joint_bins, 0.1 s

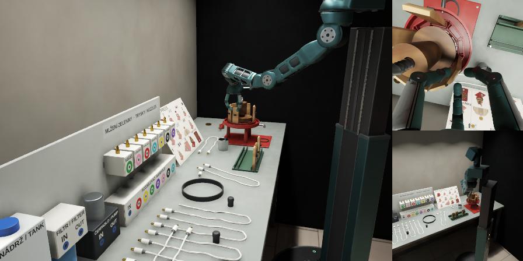R joints 55 47 56 -44 -93 -104, 325 -502 217, -5 -6 -100, 73 68 -8, 31, tips 0 -25 152, 20 12 152, -21 12 152. Torso joints 841. Base. Camera 926 1255 637, -20 -94 -29, -98 21 -1

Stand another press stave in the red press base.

127 126 139 127 121 122 58 128 128 128 128 128 128 128 128 128 128 128 128 128
